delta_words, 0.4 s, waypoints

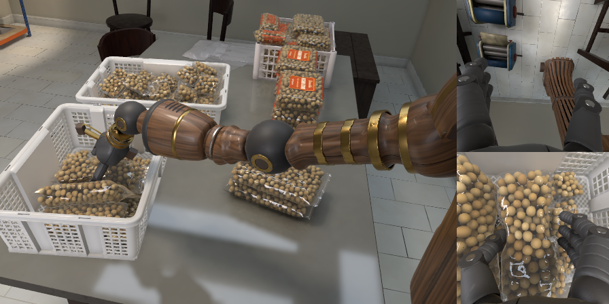R -314 639 804, -51 82 25, 8 -24 97, 79, tips 0 -49 145, 23 48 147, 0 48 147, -23 48 147. L -123 381 -126, 0 100 0, 20 0 98, 126, tips 0 76 145, 23 -74 147, 0 -74 147, -23 -74 147. Camera 728, 3 58 82, 100 -4 0

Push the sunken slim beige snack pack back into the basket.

R up 25 tipaway 0 open 33t500482500i500515500m500515500r500515500 L tipaway 0
